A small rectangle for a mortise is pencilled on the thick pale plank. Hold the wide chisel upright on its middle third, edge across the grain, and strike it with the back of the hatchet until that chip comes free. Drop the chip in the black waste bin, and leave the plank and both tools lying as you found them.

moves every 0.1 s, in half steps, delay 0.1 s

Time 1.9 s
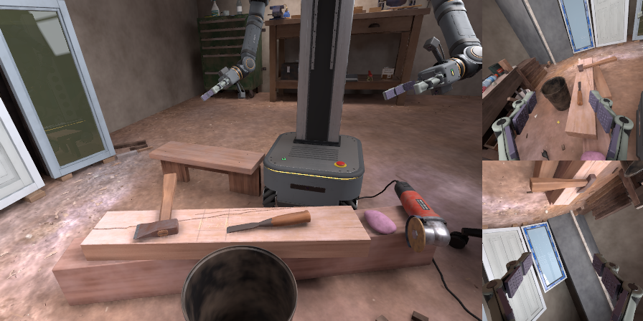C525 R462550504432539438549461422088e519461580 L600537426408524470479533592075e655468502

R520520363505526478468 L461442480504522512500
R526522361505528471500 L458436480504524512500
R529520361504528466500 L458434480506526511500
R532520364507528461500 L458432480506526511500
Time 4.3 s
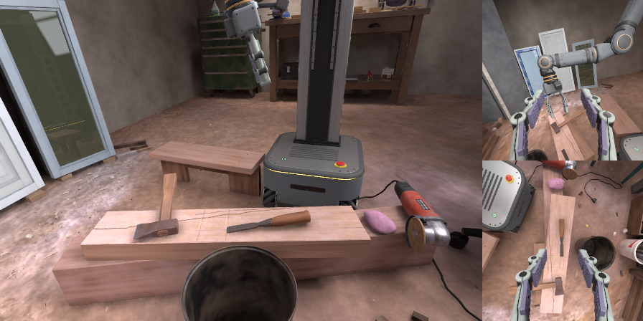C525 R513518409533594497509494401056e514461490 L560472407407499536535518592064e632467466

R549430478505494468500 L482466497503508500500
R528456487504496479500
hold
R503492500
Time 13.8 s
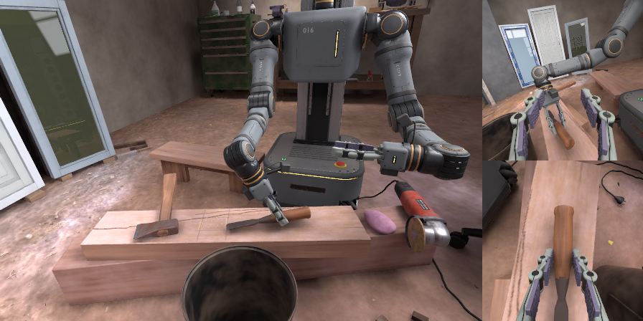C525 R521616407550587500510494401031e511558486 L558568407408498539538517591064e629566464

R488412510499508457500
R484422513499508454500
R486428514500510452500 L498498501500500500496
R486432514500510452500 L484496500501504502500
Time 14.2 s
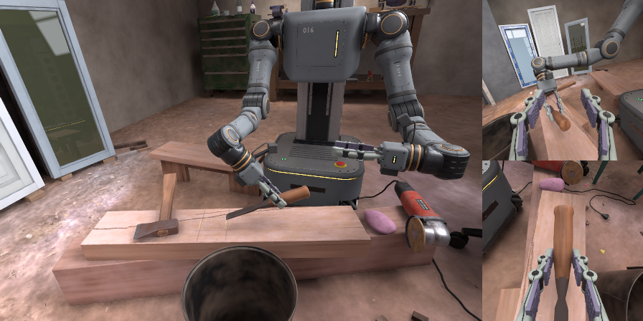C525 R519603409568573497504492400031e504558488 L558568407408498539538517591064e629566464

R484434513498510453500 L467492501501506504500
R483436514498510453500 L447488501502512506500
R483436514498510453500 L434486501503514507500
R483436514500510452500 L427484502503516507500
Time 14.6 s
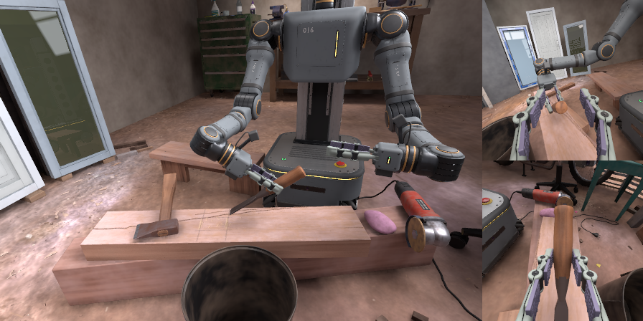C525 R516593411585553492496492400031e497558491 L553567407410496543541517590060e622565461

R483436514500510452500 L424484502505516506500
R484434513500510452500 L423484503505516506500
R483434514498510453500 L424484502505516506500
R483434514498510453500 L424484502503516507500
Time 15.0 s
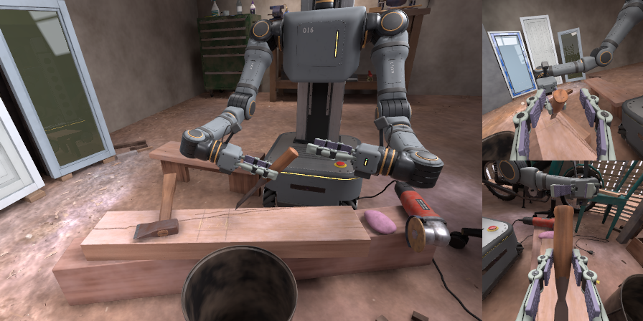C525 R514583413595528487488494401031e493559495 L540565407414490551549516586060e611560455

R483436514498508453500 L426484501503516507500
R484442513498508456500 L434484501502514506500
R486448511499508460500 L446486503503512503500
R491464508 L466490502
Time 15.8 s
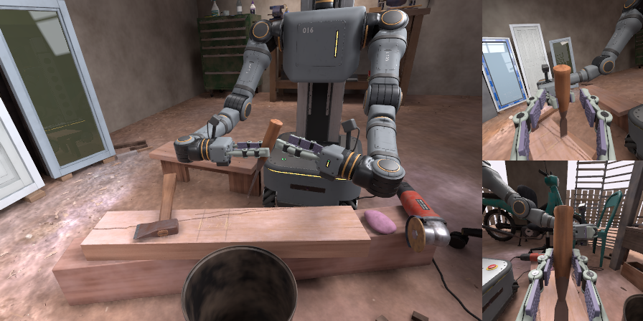C525 R510570415598495480480498402031e490560499 L525563407421485560558516580060e599548445

L501496502
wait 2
R503496500
R504496499
hold
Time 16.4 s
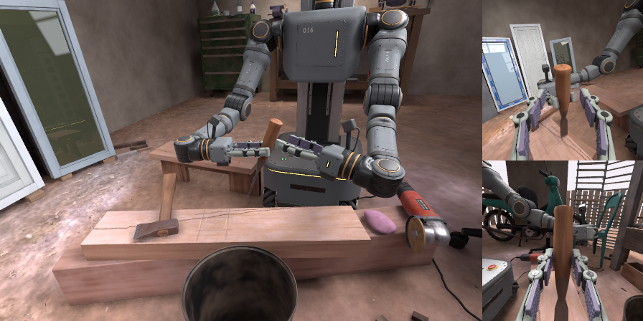C525 R510570415598495480480498402031e490560499 L525562407421485559557516580060e599548446

hold
hold
L492494509500500500486
L481492518
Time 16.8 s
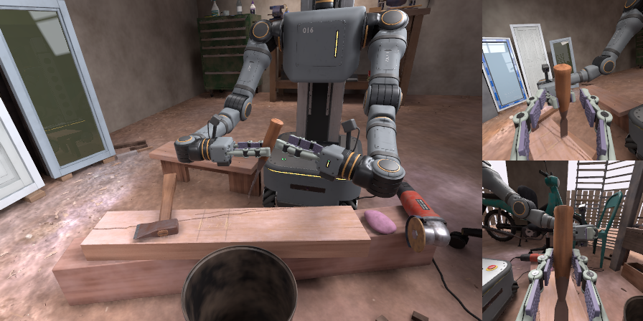C525 R510570415598495480480498402031e490560499 L525562407421485559557516580060e599548446

L469490528
L461490531
L461488531
L467490526
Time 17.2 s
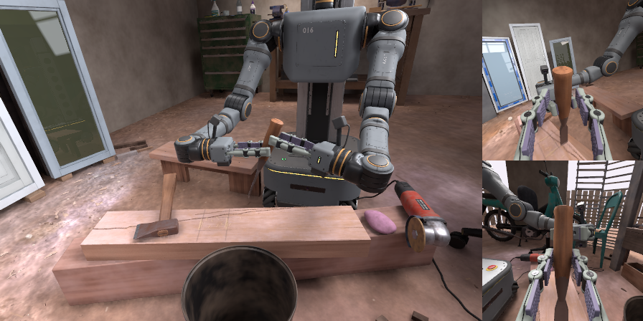C525 R510570415598495480480498402031e490560499 L520561411421485559557516580046e596551450

L478492520
hold
L497496505498500501500
L500498503498500501460
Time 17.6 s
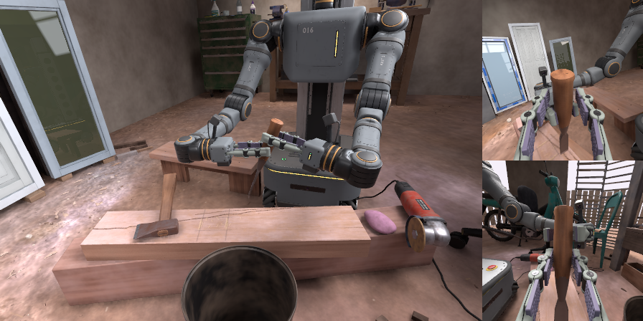C525 R510570415598495480480498402031e490560499 L517561413421485559557516580046e595553452

L501498502498500501460
L501498502500500500460
L501496502500500500462
hold
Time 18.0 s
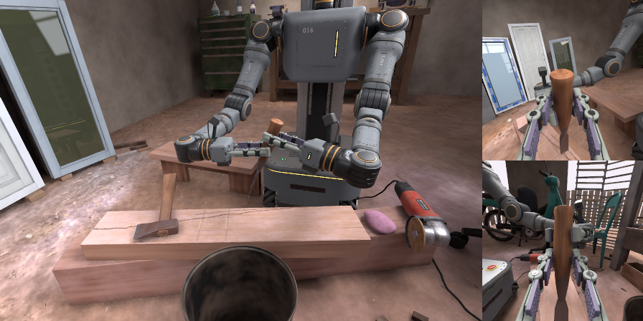C525 R510570415598495480480498402031e490560499 L517561413421485559557516580034e595553452

hold
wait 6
R501498502500500500521
hold
hold
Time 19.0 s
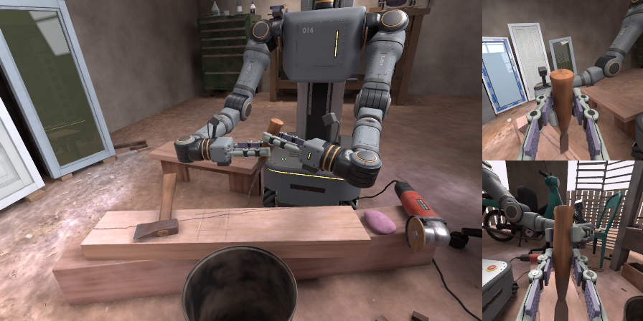C525 R510570415598495480480498402032e490560499 L517561413421485559557516580034e595553452

hold
hold
hold
hold
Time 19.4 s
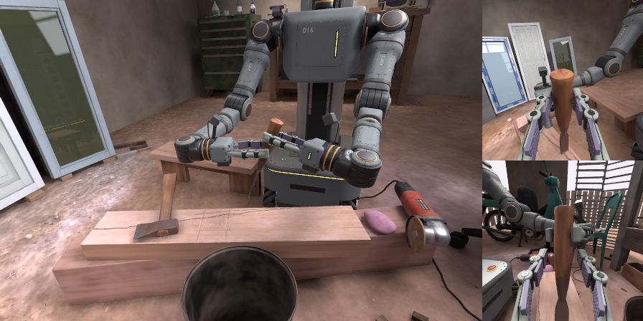C525 R510570415598495480480498402053e490560499 L517561413421485559557516580034e595553452

hold
R489498506500500500503
R470498511
R445498518501502502508
R421500523505504506500
R409502522513508513500
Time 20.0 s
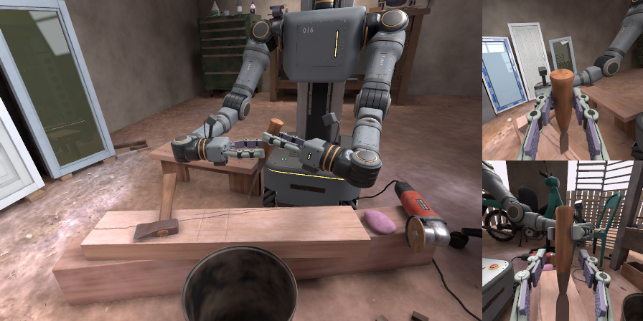C525 R505570417598495479479498402061e486559500 L517561413421485559557516580034e595553452

R410504513519514521500
R418506504524520527500 L496494501500500500500
R423508500527524530500 L487490500500498497500
R426510501529526530500 L474484500499498493500
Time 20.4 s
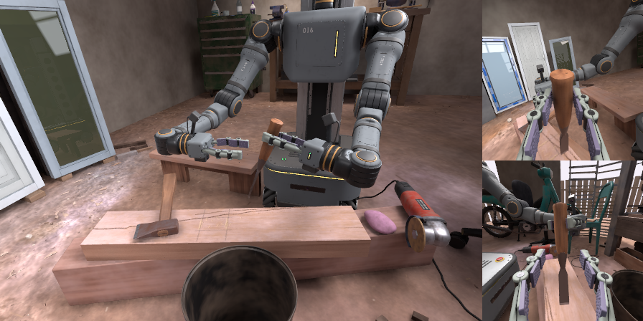C525 R492571419596506473473505404061e480557502 L516561413421485559557516580034e595553452

R428510499531528532500 L462478497498496491500
R429510501531528532500 L453474496498496491500
R429510501529528530500 L449470495500494490500
R429510501529528530500 L448470496500494490500
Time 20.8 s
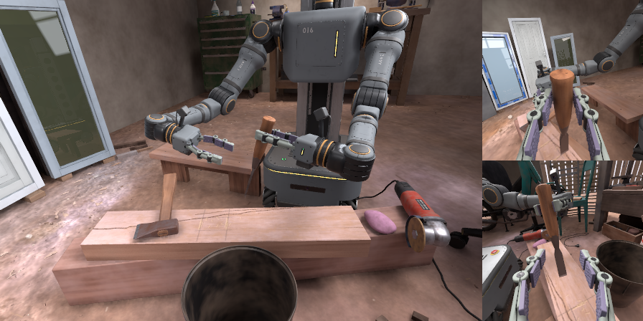C525 R480573419588528462458514411060e474555508 L511558413420489558557514581034e592551452

R429510501529528530500 L448470496498494488500
R432508501528530531500 L448472496498494488500
R430508502527530530500 L448472496498494488500
R428508504527532530500 L448470496498494488500
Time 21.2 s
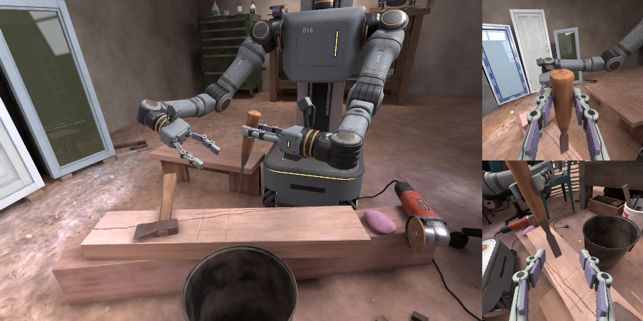C525 R468575419576548456441520421061e470553512 L502554412417495556555511583034e588547451

R428508504525532528500 L446470497498494488500
R427508505524534530500 L448472496500494487500
R428508506524534530500 L448470496498494488500
R425508509521536529500 L448472496500494487500
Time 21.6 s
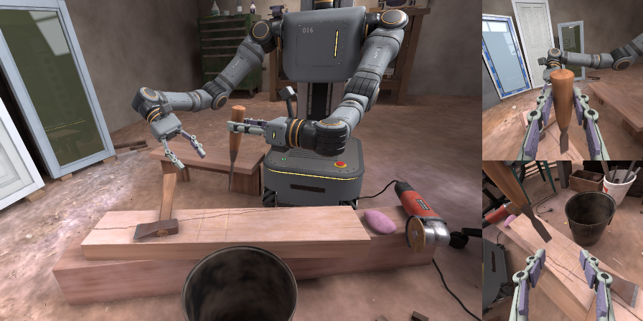C525 R455577419556568452423519438060e466551515 L492549411415502553553507584034e582541449

R424510510518538529500 L448470496498494488500
R422510511515538529500 L448470496498494488500
R420510513515540529500 L448472496498494488500
R422508512513538528500 L453472496500496490500
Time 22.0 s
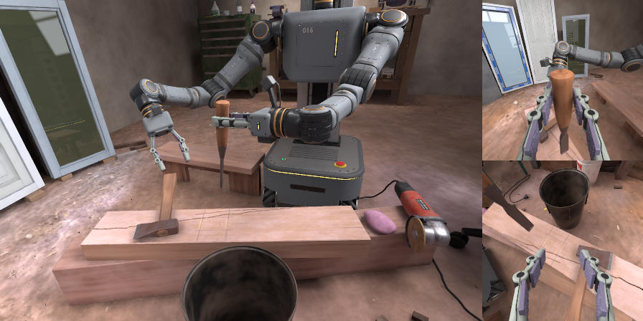C525 R442579421534580451410512458061e464550517 L483545410414508551551504586034e578533447

R430506512510534525500 L462476497499496493500
R446504510505526519500 L475482497499496493500
R468502508
hold
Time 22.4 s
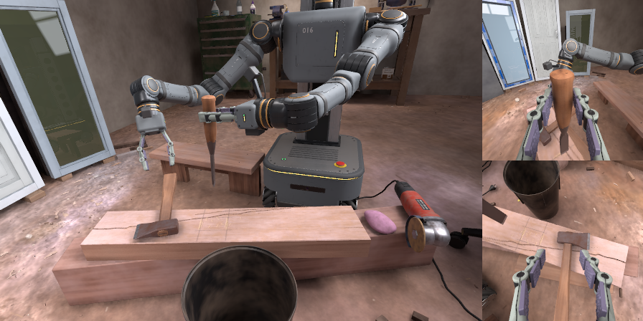C525 R431580422514586451403502475061e463549519 L477542409414512549550502587034e576524445

hold
R501496502501500502500 L503496503
hold
R503496500
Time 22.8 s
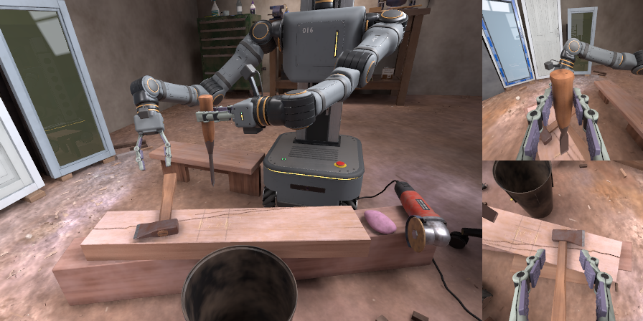C525 R430581423512586451403500476061e463549519 L476542409414513549549501587034e576524445

hold
hold
R501504502e502508496 L504504505e500504497
R501518502e500522497 L504516505e500516497
R501534502e500538497 L503534503e500532497
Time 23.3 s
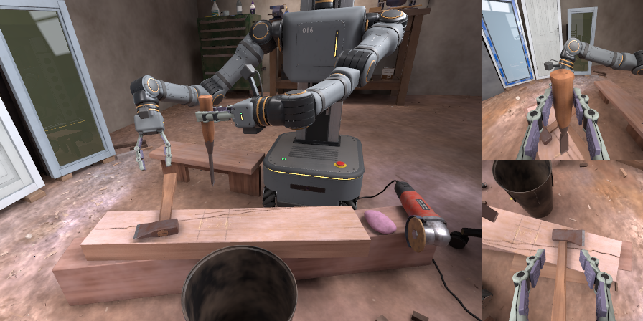C525 R430581423512587451403500476060e464550519 L476543409414513549549502587034e576525445

R500552500e503552497 L503550503e500542497
R500564500e503558497 L504562502e499536493
R500562500e503558497 L504560502e501538494
R501558502e503558497 L504556502e501542494
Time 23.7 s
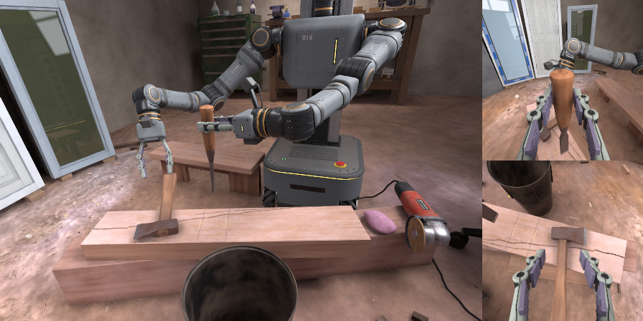C525 R430590422512586451403500476060e464559519 L476551409414513549549501587034e576531444

R501552502e502556499 L503550503e499552498
R501550502e502556499 L503550503e500556500
R501552502e502556499 L503552503e500554500
R501550502e500556497 L503550503e500556500
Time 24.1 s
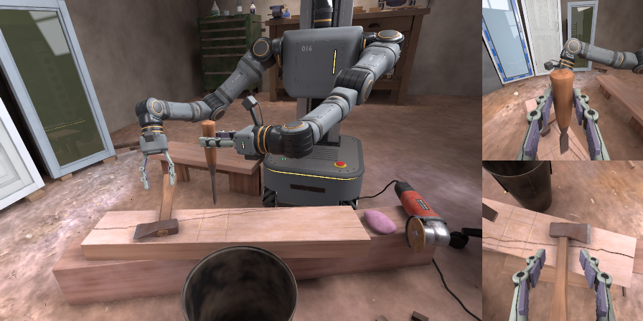C525 R430598423512587451403500476061e464566519 L476560409414513549549501587034e575537444

R500552500e500558497 L504552502e500556500
R500554500e500558497 L504552502e500558500
R500552500e500558497 L504550502e500560500
R503542500e499556498 L503540503e501570504
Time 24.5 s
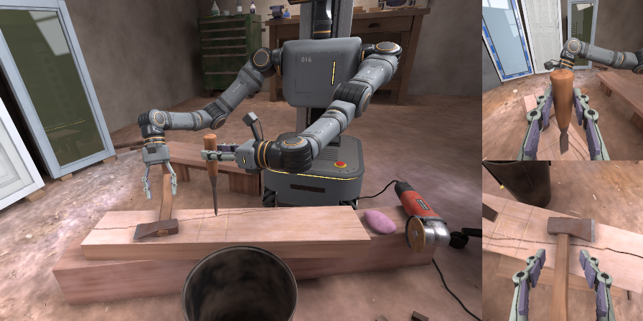C525 R430607423512586451403500476061e464575519 L476569409414513549549501587034e576547444

R503526500e499540498 L503526503e501552504
hold
L504500505
hold
